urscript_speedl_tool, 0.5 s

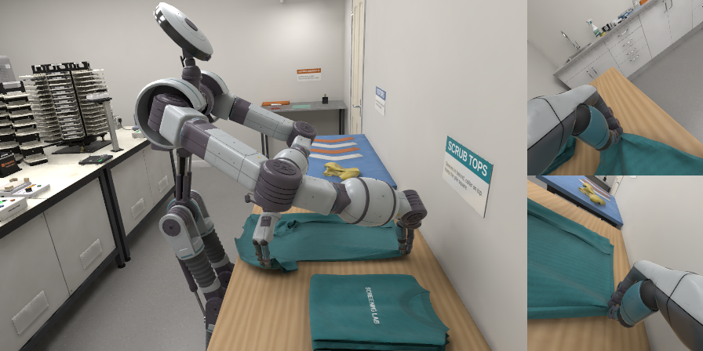R 461 720 1092, 1 100 -1, 48 1 88, 0, tips 21 46 154, 30 63 155, 6 59 153. L -46 697 1031, -1 100 -3, 21 4 98, 0, tips 17 -49 153, 30 -58 153, 5 -63 154. Base. Camera 763, -2 35 94, 100 7 0

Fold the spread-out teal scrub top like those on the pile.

speedl(in_tool([0.013, 0.035, -0.043, 0.10, -0.03, 0.03]), a=5) # right
rq_move(255) # right
set_thumb([0.000, 0.000, 0.000]) # right
set_index([0.000, 0.000, 0.000]) # right
set_middle([0.000, 0.000, 0.000]) # right
speedl(in_tool([0.003, 0.093, -0.101, 0.13, -0.02, -0.05]), a=5) # left
rq_move(255) # left
set_thumb([0.000, 0.000, 0.000]) # left
set_index([0.000, 0.000, 0.000]) # left
set_middle([0.000, 0.000, 0.000]) # left
set_base([0.000, 0.000, 0.000])
